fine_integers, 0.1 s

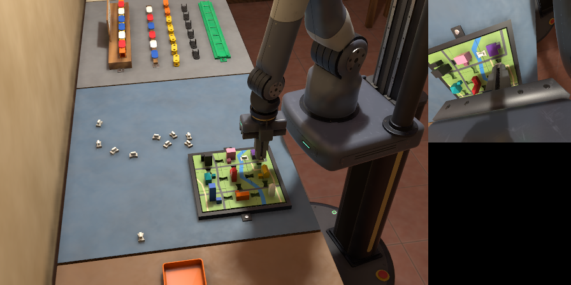R 291 53 911, 0 0 -100, -98 21 0, 5. Base. Camera 753 916 1768, -27 -71 -64, -93 36 -1
29140,5257,91067,-19700,24423,-3,474,0,0,0

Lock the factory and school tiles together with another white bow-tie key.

29160,5261,89321,-19702,24398,-8,0,-3,8,5
